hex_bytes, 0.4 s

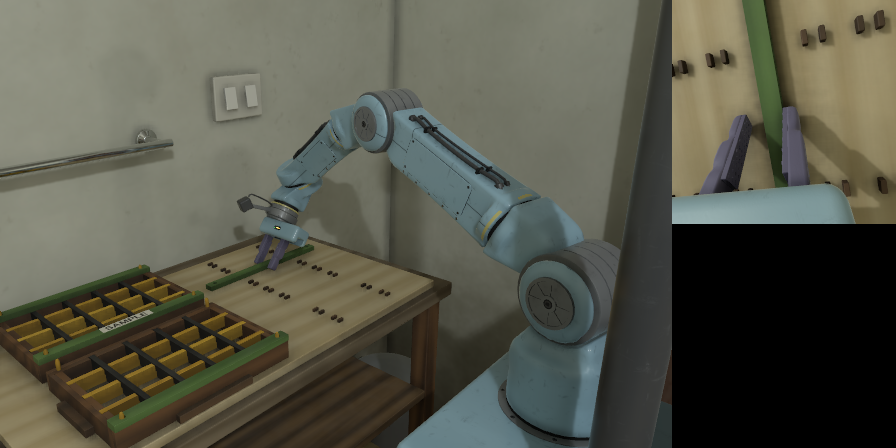R -158 469 1118, -41 79 -45, -74 0 67, 31. Base. Camera 500, 0 33 94, 100 1 0

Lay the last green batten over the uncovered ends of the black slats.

7FE7FD805800800800FDB800800800
